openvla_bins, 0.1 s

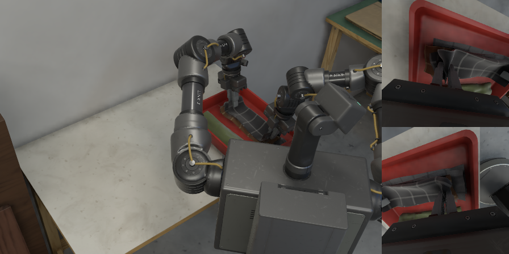R 288 26 1671, -16 59 79, 57 71 -41, 6. L 161 -93 1789, 10 83 56, 61 39 -69, 13. Base. Camera 1212, 3 -72 -69

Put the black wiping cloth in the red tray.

129 129 128 128 129 129 13 127 128 129 128 128 128 22 128 128 128
